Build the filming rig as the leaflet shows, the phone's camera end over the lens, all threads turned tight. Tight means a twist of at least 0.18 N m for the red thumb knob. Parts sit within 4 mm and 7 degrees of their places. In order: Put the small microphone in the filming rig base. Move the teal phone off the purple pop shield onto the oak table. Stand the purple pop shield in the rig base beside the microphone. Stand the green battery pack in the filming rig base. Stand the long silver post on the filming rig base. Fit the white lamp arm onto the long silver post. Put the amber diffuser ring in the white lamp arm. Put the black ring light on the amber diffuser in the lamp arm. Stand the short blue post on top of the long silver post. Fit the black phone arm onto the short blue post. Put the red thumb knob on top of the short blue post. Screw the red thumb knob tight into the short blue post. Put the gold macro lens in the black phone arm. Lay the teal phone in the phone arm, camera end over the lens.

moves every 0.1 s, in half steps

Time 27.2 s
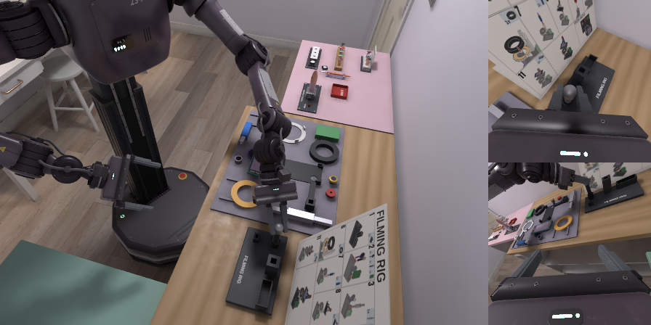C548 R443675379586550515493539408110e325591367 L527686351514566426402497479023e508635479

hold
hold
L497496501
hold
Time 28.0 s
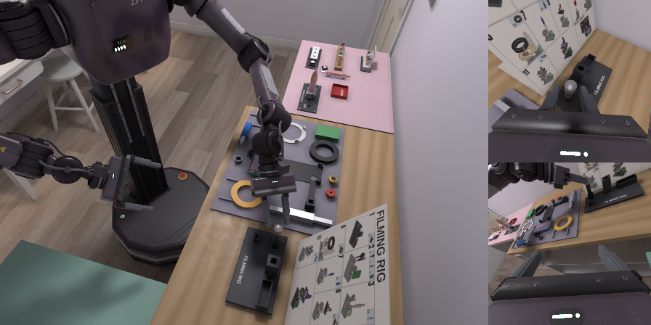C548 R443675379586550515493539408110e325591367 L526681356515566426402498478039e510635485

L498472554503478514500
L506494546507460525500
L511514535508450532500
L515522526507448534500
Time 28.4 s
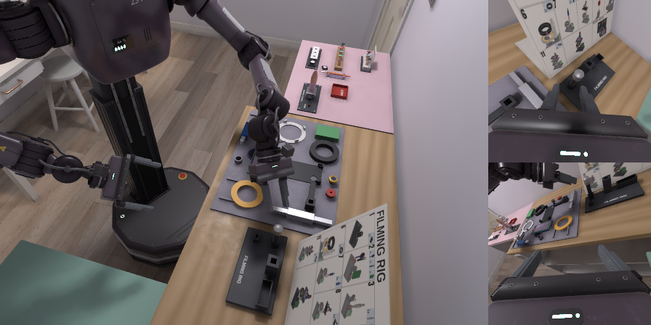C548 R443675379586550515493539408110e325591367 L527679366522571434413483453039e509638490

L516528524508446532500
L515528526506444531500
L514526528503444528500e466526479
L514526528504444526500e464526478
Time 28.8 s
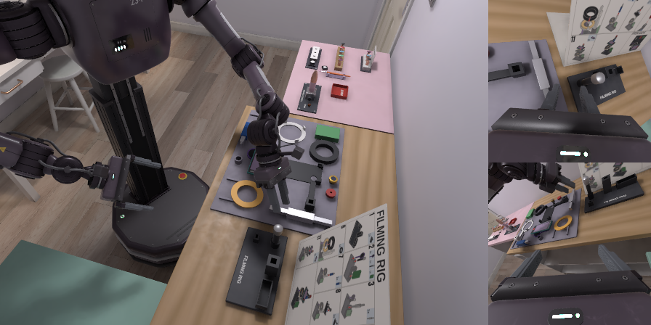C548 R443676379586550515493539408110e325591367 L530685371529580448445469422039e503643486

L512526527505444524500e467520477
L513524525504444521500e469514476
L510520522502452516500
L508514517502464512500
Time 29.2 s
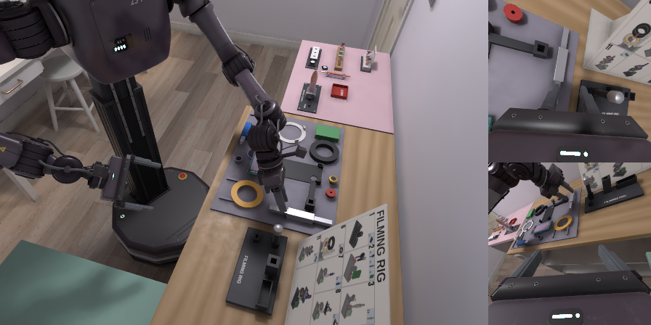C548 R443675379586549515493539408110e326591366 L533691376533587463486465407039e496647482

L505508513501480507500
hold
L499498502500498500500
hold
